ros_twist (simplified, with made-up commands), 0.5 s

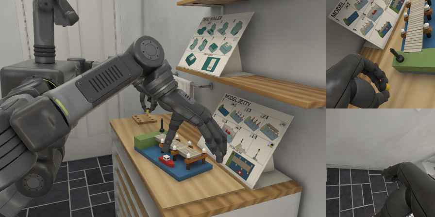R 399 -422 1054, 0 0 -100, 91 -42 0, 96, tips 15 -12 123, 21 106 124, 4 106 125, -13 107 122, -28 104 102. L 404 364 919, 0 0 -100, -88 48 0, 9, tips 15 -32 124, 24 -58 125, 7 -55 125, -10 -42 56, -22 -42 51. Base. Camera 242 -919 1295, 18 95 -27, 98 -18 0

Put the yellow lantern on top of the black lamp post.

right_twist: {linear: {x: 0.003, y: -0.001, z: -0.002}, angular: {x: 0.00, y: 0.00, z: 0.00}}
right_gripper: {position: 0.096}
right_thumb: {thumb_x: 0.000, thumb_y: 0.000, thumb_z: 0.000}
right_index: {index_x: 0.000, index_y: 0.000, index_z: 0.000}
right_middle: {middle_x: 0.000, middle_y: 0.000, middle_z: 0.000}
right_ring: {ring_x: 0.000, ring_y: 0.000, ring_z: 0.000}
right_little: {little_x: 0.000, little_y: 0.000, little_z: 0.000}
left_twist: {linear: {x: 0.091, y: -0.158, z: 0.004}, angular: {x: 0.01, y: 0.01, z: -0.24}}
left_gripper: {position: 0.000}
left_thumb: {thumb_x: 0.000, thumb_y: 0.000, thumb_z: 0.000}
left_index: {index_x: 0.000, index_y: 0.000, index_z: 0.000}
left_middle: {middle_x: 0.000, middle_y: 0.000, middle_z: 0.000}
left_ring: {ring_x: 0.000, ring_y: 0.000, ring_z: 0.000}
left_little: {little_x: 0.000, little_y: 0.000, little_z: 0.000}
cmd_vel: {linear: {x: 0.000, y: 0.000}, angular: {z: 0.000}}
